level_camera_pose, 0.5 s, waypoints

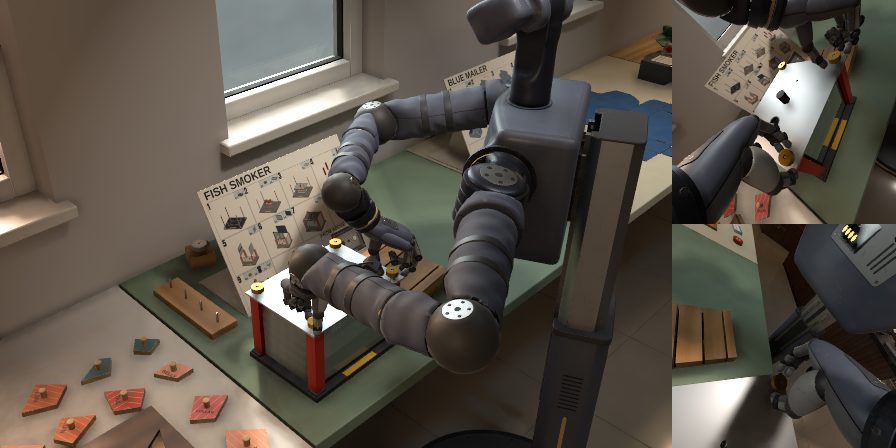R 102 873 1239, 0 100 0, 99 0 16, 32, tips 15 23 124, 24 70 126, 6 71 126, -10 40 66, -21 39 60. L -50 877 1080, 1 100 0, 18 -1 -98, 32, tips 15 -23 124, 24 -70 126, 6 -70 126, -10 -40 66, -21 -39 59. Base. Camera 1062, -1 53 85, 100 1 0
R525718560500600500599500516032t500500500i500500500m500500500r500500500l500500500 L487719520501600500518499402032t500500500i500500500m500500500r500500500l500500500 B500500500

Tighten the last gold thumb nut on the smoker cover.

R526718560500600500576499565033 L487719520500600500566500425032
